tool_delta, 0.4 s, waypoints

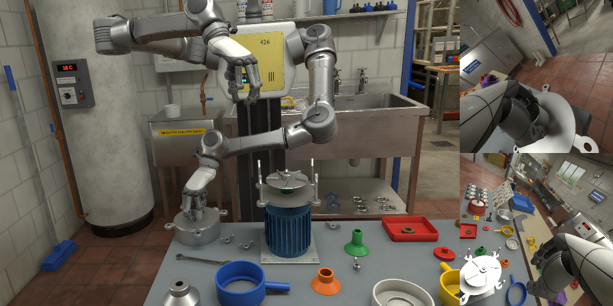R 21 140 803, 0 100 0, 64 0 -77, 33, tips 15 26 134, 26 75 135, 7 75 135, -11 44 71. L -144 525 964, 0 100 0, 55 0 84, 34, tips 15 -29 134, 26 -79 135, 6 -79 135, -11 -44 66. Base. Camera 602, -2 32 95, 100 7 0

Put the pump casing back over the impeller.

R478478500500500500501t500500500i500500500m500500501r500500500 L498500447500500501485t507450473i497530490m500526489r500499495 B500500500
